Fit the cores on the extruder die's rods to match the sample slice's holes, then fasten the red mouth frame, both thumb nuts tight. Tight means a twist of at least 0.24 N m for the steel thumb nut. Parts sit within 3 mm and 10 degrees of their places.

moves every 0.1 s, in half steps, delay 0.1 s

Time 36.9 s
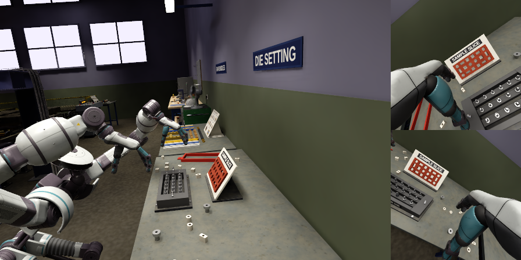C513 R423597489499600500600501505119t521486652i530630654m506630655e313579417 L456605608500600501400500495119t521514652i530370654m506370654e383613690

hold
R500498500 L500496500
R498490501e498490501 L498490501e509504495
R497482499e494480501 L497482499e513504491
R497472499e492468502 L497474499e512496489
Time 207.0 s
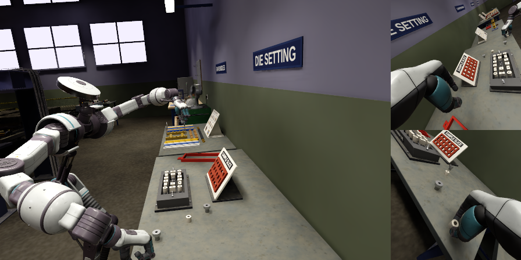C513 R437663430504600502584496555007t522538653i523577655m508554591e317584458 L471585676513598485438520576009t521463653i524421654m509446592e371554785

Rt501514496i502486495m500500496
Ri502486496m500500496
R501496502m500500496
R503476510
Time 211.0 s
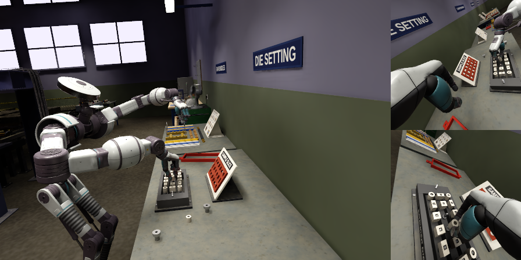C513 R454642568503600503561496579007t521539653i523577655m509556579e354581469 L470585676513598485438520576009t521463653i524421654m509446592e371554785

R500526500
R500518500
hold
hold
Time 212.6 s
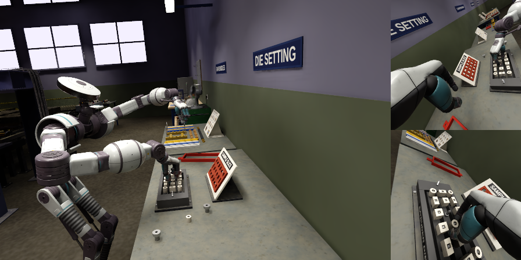C513 R454647569503600503561496579016t521533653i523584655m509555582e355583470 L470585676513598485438520576009t521463653i524421654m509446592e371554785

R499472498t500496500i500503499m500500507
R503448494t500494500i499504499
R512440464500502500500e486474491
R523450429500504500500t500498500i500502500m500500501e475478486
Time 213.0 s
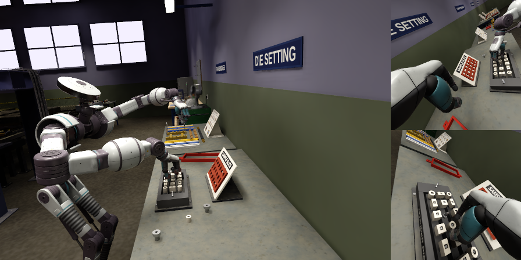C513 R455642568503600503561496579020t521530653i522586655m509554592e354581469 L471585676513598485438520576009t521463653i524421654m509446592e371554785

R532472403500506500500e472486486
R536494394500506500500
R537508392500506500500
R536514394500508500500
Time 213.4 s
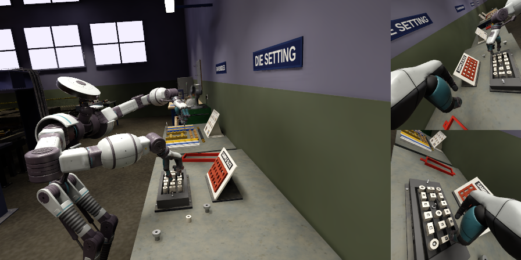C513 R460635550503600503564496577023t521528653i523588655m509554593e349578466 L470585676513598485438520576009t521463653i524421654m509446592e371554785

R535520397498508501500e488506495
R535524397498506501500e495504498
R535528397497506499500e497508499
R535534397499508498500e500512500
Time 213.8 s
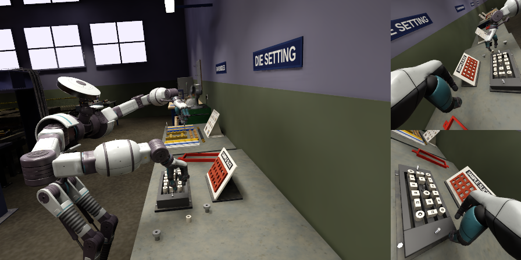C513 R468639528503600503568496573023t521528653i523588655m509554593e346580465 L470585676513598485438520576009t521463653i524421654m509446592e371554785

R534540398500508500500
R533544405500508500500
R525554425497506499500
R519556447497504499500
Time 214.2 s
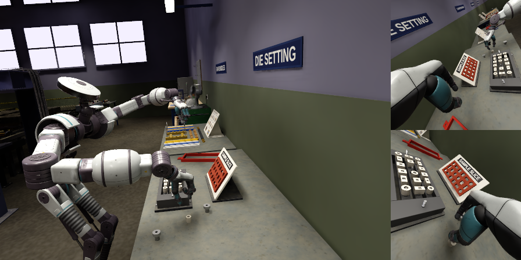C513 R475647506503600504572495570023t521528653i523588655m509554593e347584466 L470585676513598485438520576009t521463653i524421654m509446592e371554785

R510538472
R504518491
R500502500
hold
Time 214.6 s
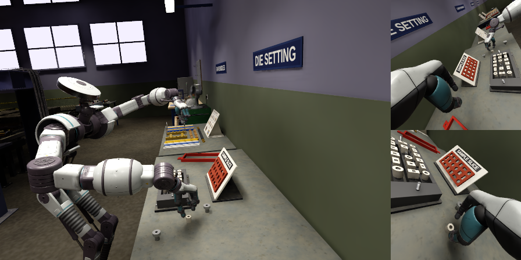C513 R477655499503600503573496569023t521528653i523588655m509554593e348588467 L471585676513598485438520576009t521463653i524421654m509446592e371554785

hold
hold
R500518500t500503500i500499500
R499532503t500506500i500496500e501504502
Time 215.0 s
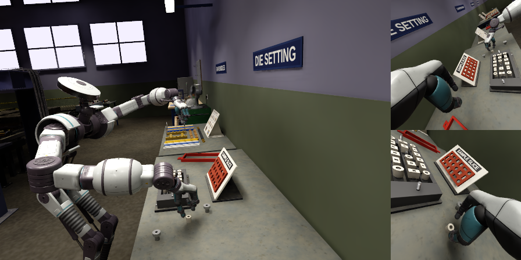C513 R477655499503600503573496569023t521528653i523588655m509554593e348588467 L470585676513598485438520576009t521463653i524421654m509446592e371554785

R499538503
R500530500t500505500i500496500
R500522500t500504500i500496500
R500506500t500504500i500496500
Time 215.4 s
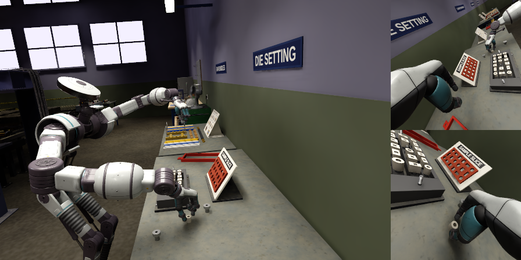C513 R477662499503600503573496569015t521534653i523584655m509554593e349589467 L471585676513598485438520576009t521463653i524421654m509446592e371554785

Rt500504500i501496500
Rt500504500i501496500
Rt500501500i501495500
Rt500504499i500496499m500500499
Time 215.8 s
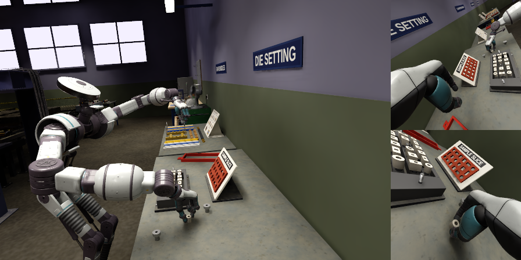C513 R477663499503600503573496569009t521538654i524580655m509554593e349590467 L470585676513598485438520576009t521463653i524421654m509446592e371554785

Rt501510497i501492497m500500496
Rt502515496i502488496
Rm500500496
Ri501487496m500500496
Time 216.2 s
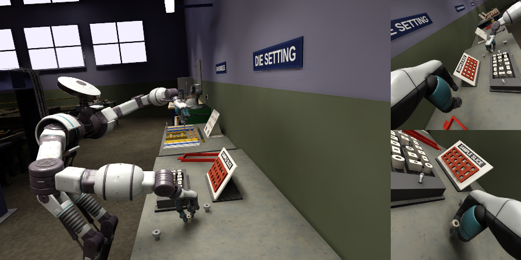C513 R477663499503600503573496569007t522539653i524578654m509554589e349590467 L471585676513598485438520576009t521463653i524421654m509446592e371554785

R500496500t501513496m500500496
R499474503m500500496
R497448511
R489430538500498500500i502487497m500500496
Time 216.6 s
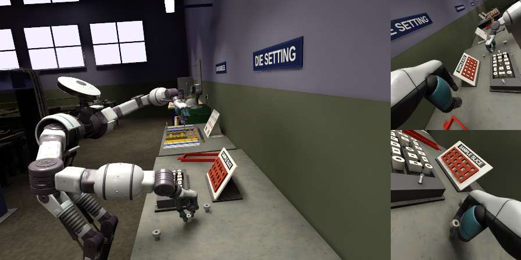C513 R477661499503600503573496569007t521539653i523578654m509554585e348589467 L471585676513598485438520576009t521463653i524421654m509446592e371554785

R479428566500494500500e486468491
R475434584500494500500m500500497e492468493
R472448592500494500500i502487496m500501498e495474496
R471462598501494502500
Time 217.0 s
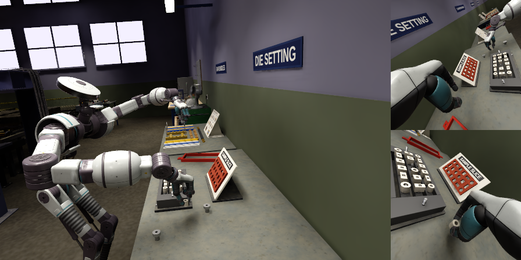C513 R474646511504600502571496570007t521539653i523578655m509554581e346583465 L470585676513598485438520576009t521463653i524421654m509446592e371554785

R470464600501494502500
R469472603501494502500
R469474603502494499500e514486506
R468478606502494499500e514486506
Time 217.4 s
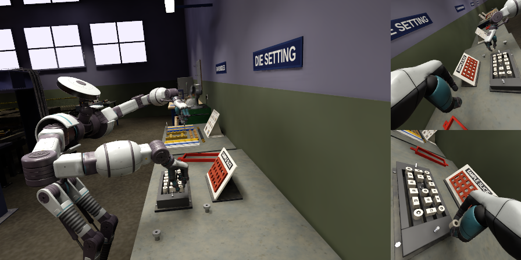C513 R467639532503600502568496573007t521539653i523578655m509555579e347580466 L471585676512598485438520576009t521463653i524421654m509446592e371554785

R468484606501494502500e524490510
R468488606501494502500e527496513
R468492606501494502500e531496515
R468498606502494499500e535496518
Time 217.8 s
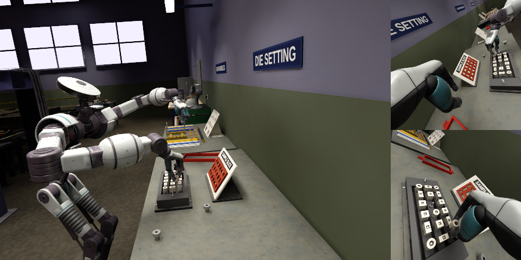C513 R461635555503600502565497576007t521539653i523578655m509555579e351578468 L470585676512598485438520576009t521463653i524421654m509446592e371554785

R468508601502494499500e539502522
R473522585503494501500e533506519
R480530565
R489528535500498500500
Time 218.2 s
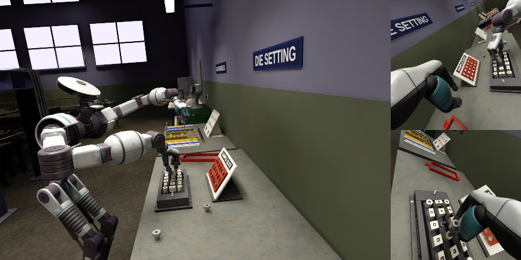C513 R455637575503600503562496579007t521539653i523578655m509555579e359578471 L470585676513598485438520576009t521463653i524421654m509446592e371554785

R497514511
R500504500
hold
hold
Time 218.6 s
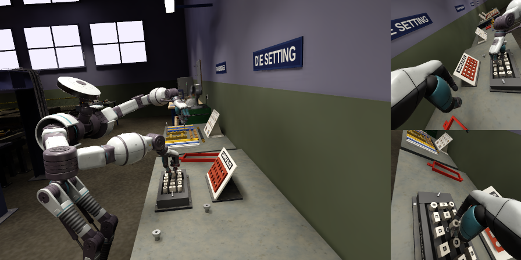C513 R453641580503600503561496579007t521539653i523578655m509555579e361579473 L471585676513598485438520576009t521463653i524421654m509446592e371554785

Rt503513496m500500499
hold
R497504499
R497508499
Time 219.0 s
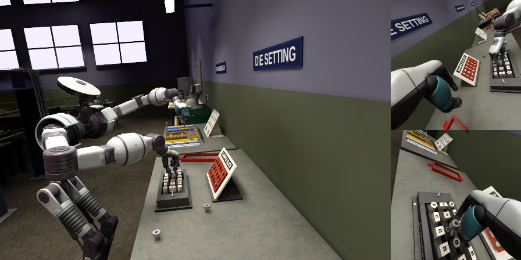C513 R453641580503600503561496579007t522539653i523578655m509555579e361579473 L471585676513598485438520576009t521463653i524421654m509446592e371554785

R497512499
R500514500
R500516500
R500518500
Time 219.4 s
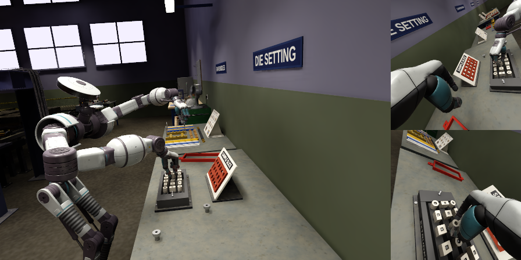C513 R453643580503600503561496579007t522539653i523578655m509555578e361580473 L470585676513598485438520576009t521463653i524421654m509446592e371554785

R500518500
R500516500
R500510500
hold
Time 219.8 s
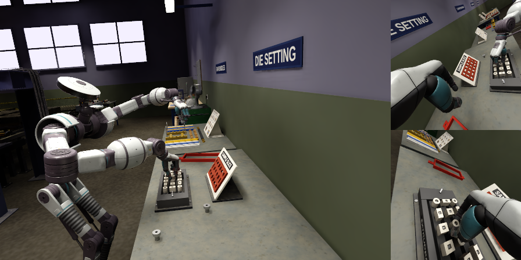C513 R453647580503600503561496579007t522539653i523578655m509555578e361582473 L471585676513598485438520576009t521463653i524421654m509446592e371554785

hold
hold
R500500500t501507498i501494498
R500502500t501500500i500499500
Rt500499500i500501500
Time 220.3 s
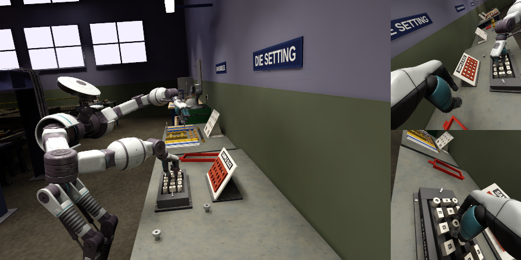C513 R453647580503600503561496579008t522539653i523578654m509555578e361582473 L471585676513598485438520576009t521463653i524421654m509446592e371554785

hold
Rt500499500i500501500
hold
Rt500497500i500503500
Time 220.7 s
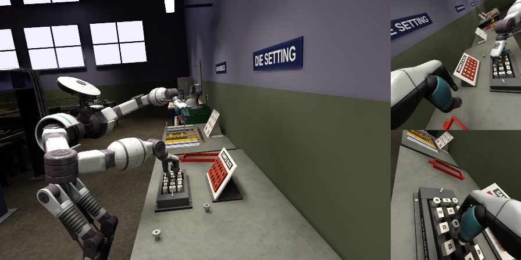C513 R453647580503600503561496579011t522537653i523580655m509555578e361583473 L471585676513598485438520576009t521463653i524421654m509446592e371554785

R500496500
R500480500i500501500m500500502
R500462500t500499500i500501500m500499507
R500450500t500499500m500500507e498476496
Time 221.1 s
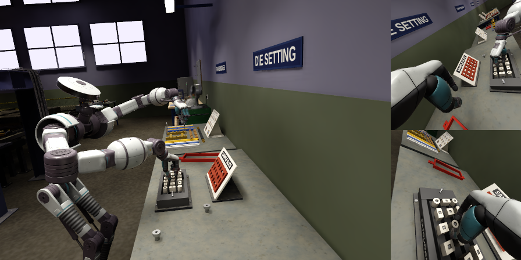C513 R453646580503600503561496579015t522534653i523583655m509555579e361582473 L471585676513598485438520576009t521463653i524421654m509446592e371554785

R498452501m500500507e498476496
R498470501t499499500m500500503e499486498
R500490500m500500503e499494498
Rm500500503
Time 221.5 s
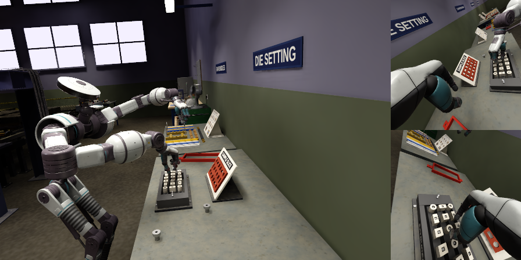C513 R453637580503600503561496579015t522534653i523583655m509555587e361578472 L470585676513598485438520576009t521463653i524421654m509446592e371554785

hold
Rm499500503
B501503500
Rm500500502 B502509500
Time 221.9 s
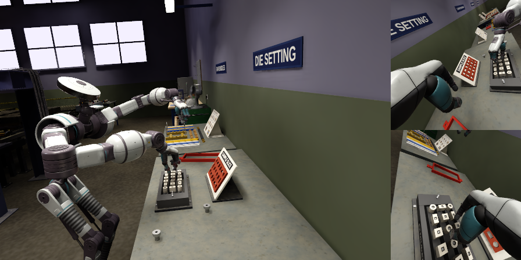C513 R453637580503600503561496579015t521533653i523583655m509555591e361578472 L471585676513598485438520576009t521463653i524421654m509446592e371554785

B503516499
Rm500500501 B504522499
B505528499
B506532499
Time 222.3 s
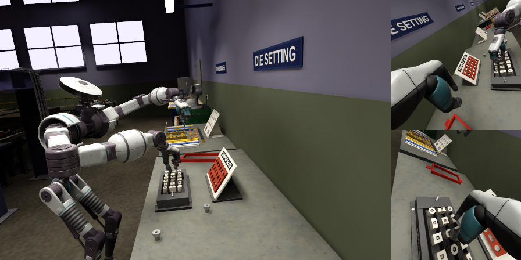C513 R455637585503600503561496579015t521533653i523583655m509555592e362578478 L473585681513598485438520576009t521463653i524421654m509446592e373554791

B507534499
B507535499
B507535499
B507534499
